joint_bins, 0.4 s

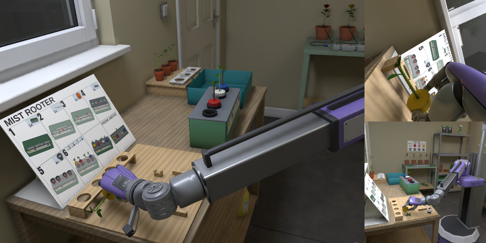R joints -42 78 308 -82 -62 72, 824 437 60, 52 -48 -70, 82 5 57, 18, tips 15 20 122, 15 75 123, 7 32 73, -8 28 67, -17 30 58. Torso joints 610. Camera 338 1007 616, 37 -82 -44, -92 -39 -5

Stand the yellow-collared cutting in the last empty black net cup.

132 129 99 120 107 174 10 128 128 128 128 128 128 128 129 127 128 128 126 128 128 128 128
